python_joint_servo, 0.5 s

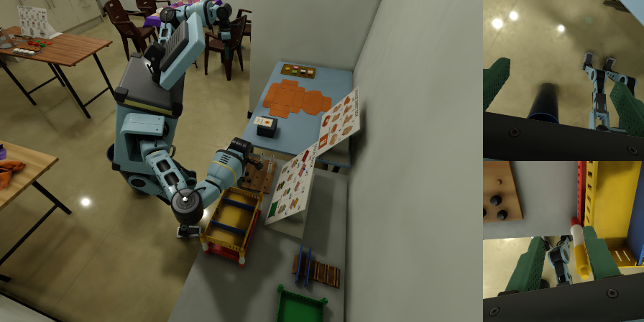R joints 100 68 -78 123 -94 93 -109, 405 -315 223, -1 0 -100, -27 -96 0, 42. L joints 13 125 25 97 126 -96 20, 412 434 483, 0 0 -100, 0 -100 0, 110. Torso joints 433. Base. Camera 334 -939 1070, 8 65 -75, 99 -12 0
right.servo_j([1.752, 1.183, -1.356, 2.155, -1.640, 1.624, -1.911])
right.gripper.move(0.042)
left.servo_j([0.230, 2.182, 0.442, 1.698, 2.197, -1.677, 0.357])
left.gripper.move(0.110)
torso.move(0.433)
base.move(0.000, 0.000, 0.000)

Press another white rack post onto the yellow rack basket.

right.servo_j([1.739, 0.829, -1.427, 1.924, -1.739, 1.592, -1.974])
left.servo_j([0.234, 2.182, 0.443, 1.696, 2.198, -1.680, 0.356])
torso.move(0.432)
